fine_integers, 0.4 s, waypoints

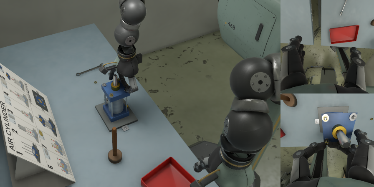R 488 -136 162, 0 0 -100, 5 -100 0, 4, tips 0 -12 129, 23 78 145, 0 10 131, -23 77 145. L 537 401 340, 0 0 -100, 0 -100 0, 126, tips 0 76 145, 23 -74 147, 0 -74 147, -23 -74 147. Base. Camera 866 606 996, -35 -60 -72, -88 47 4
48834,-13568,16157,-31394,-728,43,384,0,-1200,12922,2303,7753,14457,0,953,13100,-2303,7723,14548,53661,40140,33992,31403,-8,-31,12610,0,7572,14487,2303,-7408,14654,0,-7408,14654,-2303,-7408,14654,0,0,0

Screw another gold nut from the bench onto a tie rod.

48832,-13595,15893,-31393,-728,39,36,0,-650,12605,2303,7760,14450,0,31,12579,-2303,7716,14554,53628,40147,34005,31393,-9,-35,12610,0,7572,14487,2303,-7408,14654,0,-7408,14654,-2303,-7408,14654,1,7,4
